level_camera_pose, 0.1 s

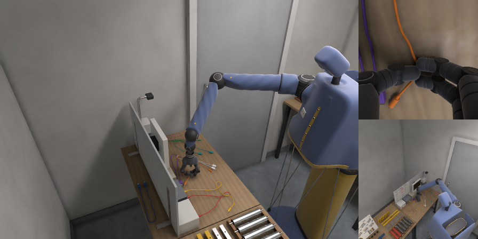R 40 1378 1326, 0 100 -2, 100 0 9, 0, tips 0 -8 158, 15 6 160, -15 6 160. Base. Camera 1389, -2 56 83, 100 3 0
R510844582500600498600500509000t500500500i500500500m500500500 B500500500

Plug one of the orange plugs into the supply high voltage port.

R518844585500600498599500517000t500506497i500495498m500496497
